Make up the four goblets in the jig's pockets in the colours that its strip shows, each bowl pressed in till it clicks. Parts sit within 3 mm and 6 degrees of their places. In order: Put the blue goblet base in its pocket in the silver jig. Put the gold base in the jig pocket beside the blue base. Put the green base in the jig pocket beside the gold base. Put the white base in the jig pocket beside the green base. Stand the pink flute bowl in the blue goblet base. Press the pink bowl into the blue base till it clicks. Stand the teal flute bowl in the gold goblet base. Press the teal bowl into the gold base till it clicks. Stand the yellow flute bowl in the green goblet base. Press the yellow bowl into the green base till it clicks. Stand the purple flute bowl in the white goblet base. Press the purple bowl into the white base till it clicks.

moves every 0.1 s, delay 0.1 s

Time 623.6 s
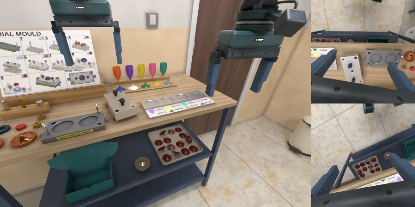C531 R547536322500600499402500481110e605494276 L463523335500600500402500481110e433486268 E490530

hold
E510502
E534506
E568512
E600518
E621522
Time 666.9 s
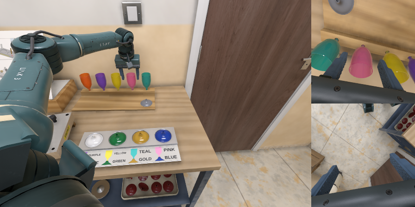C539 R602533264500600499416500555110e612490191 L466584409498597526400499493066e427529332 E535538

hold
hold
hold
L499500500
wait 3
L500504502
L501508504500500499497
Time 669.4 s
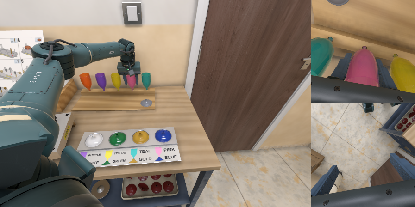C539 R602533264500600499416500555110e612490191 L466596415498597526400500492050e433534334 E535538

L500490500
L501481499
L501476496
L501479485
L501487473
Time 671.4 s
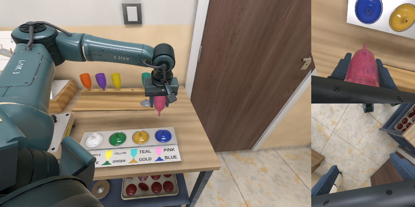C539 R602533264500600499416500555110e612490192 L507586347497597526400500491050e433523332 E535538

L506502465
L502501476
L501501485
hold
hold
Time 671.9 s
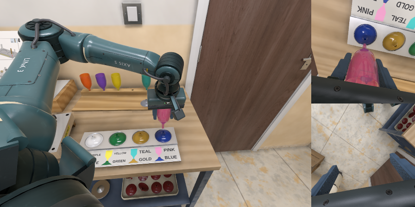C539 R602533264500600499416500555110e612490192 L508587337498597526400500491050e435522333 E535538

L500500500
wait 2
L501502498
L502503496
L501505496
L501506498
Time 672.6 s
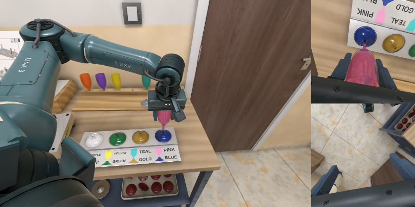C539 R602533264500600499416500555110e612490191 L509587336498597525400500491050e436522333 E535538

L500506499
L500505499
L500505500
L500504500
L500503500
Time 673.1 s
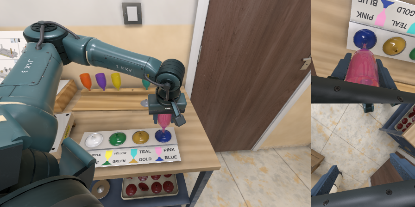C539 R602533264500600499416500555110e612490191 L509590336497597525400500491050e437523334 E535538

hold
hold
L500501500500500500509
hold
hold
hold
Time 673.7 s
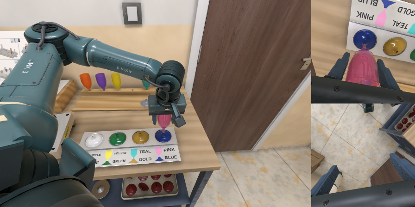C539 R602533264500600499416500555110e612490191 L509591336498597526400500491059e437523334 E535538

hold
L500501499498500500500
L500503499495500500500
L500506499492499499500
L500508498490499499500
L500508498488500499500
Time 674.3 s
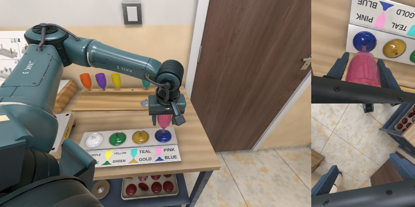C539 R602533264500600499416500555110e612490191 L509593335498599516401500490059e435525334 E535538

L500507498488500499500
L500506498490500499500e497504500
L500505498493500499500e499502500
L500505499e500501500
L500506500
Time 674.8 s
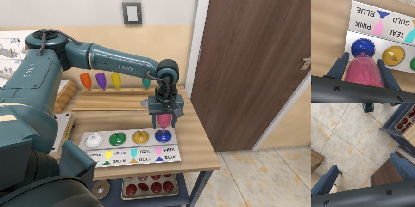C539 R602533264500600499416500555110e612490191 L509596334500600500401500490059e434528334 E535538

L500507500
L499508500
L498513500
L498516500499500501500
L498519500
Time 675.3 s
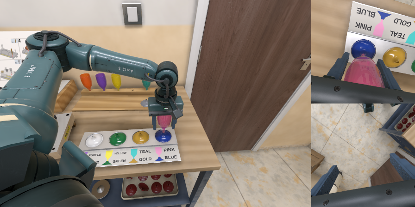C539 R602533264500600500416500555110e612490192 L509597335501600501400501490059e434528335 E535538

L497520500
hold
hold
hold
L498515500499500501507
L498509500
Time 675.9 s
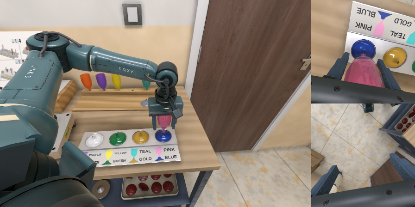C539 R602533264500600500416500555110e612491192 L509597335501600501400501490060e434528335 E535538

L499497502
L499485508
L499480525
L497483541
L493489550e499496499
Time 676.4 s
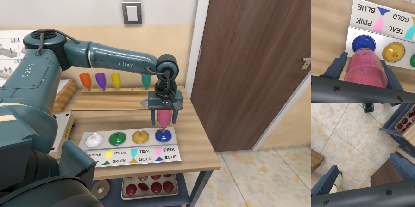C539 R602533264500600500416500555110e612490192 L508591344500600500400500490066e433527334 E535538

L490491552
L486491553505501501500
L482493551509502501500
L479494551511502501500
L477494552511502500500
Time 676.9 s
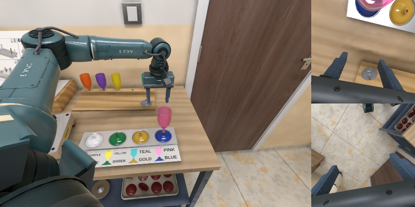C539 R602533264500600499416500555110e612490191 L500587371499600509400500492066e432527333 E535538

L477494551511502500500
L479494549511502501500
L482495550509502501500e505497501
L486497549506501500500e512499504
L490499544
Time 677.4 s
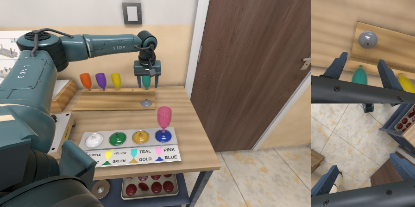C539 R602533264500600499416500555110e612490192 L489584397499597525400500495066e433527333 E535538

L494502536
L498502525
L500502515
L501501507
hold
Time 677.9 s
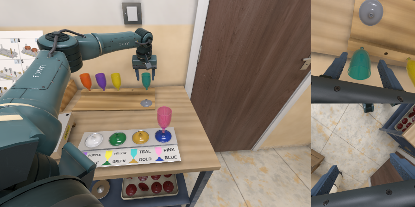C539 R602533264500600499416500555110e612490191 L487585409499597525400500495066e440529336 E535538

hold
L500500500
hold
L500503502
L500507504501500500497
L501514508
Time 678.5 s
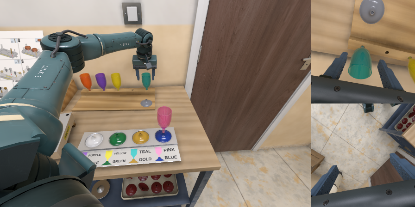C539 R602533264500600499416500555110e612490191 L487587410499596526400500495063e441530336 E535538

L501518511
L501519512
L500517511
L499513508
L500509506
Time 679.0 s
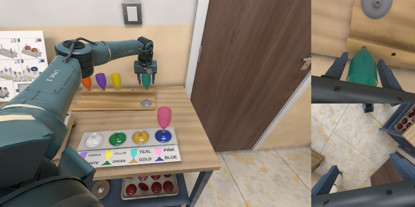C539 R602533264500600499416500555110e612490191 L487595415499596526400500495063e446534338 E535538

hold
L500501501
hold
L499500500500500501485
hold
